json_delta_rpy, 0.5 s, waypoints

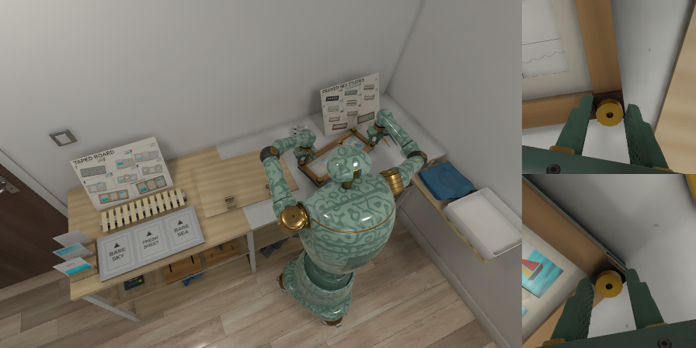R 476 -508 62, -1 0 -100, -33 -95 1, 34. L 506 -46 61, 0 1 -100, 12 99 1, 33. Base. Camera -354 544 1382, 54 -21 -82, -37 -93 -1

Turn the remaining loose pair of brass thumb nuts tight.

{"right": {"position": {"x": 0.2, "y": -1.1, "z": -0.4}, "rotation": {"roll": 0.3, "pitch": 0.1, "yaw": 36.1}, "grip": 0.00}, "left": {"position": {"x": 0.3, "y": 0.1, "z": 0.6}, "rotation": {"roll": 0.1, "pitch": -0.1, "yaw": 35.8}, "grip": 0.00}, "base": {"forward": 0.0, "left": -0.2, "turn_left": 0.0}}
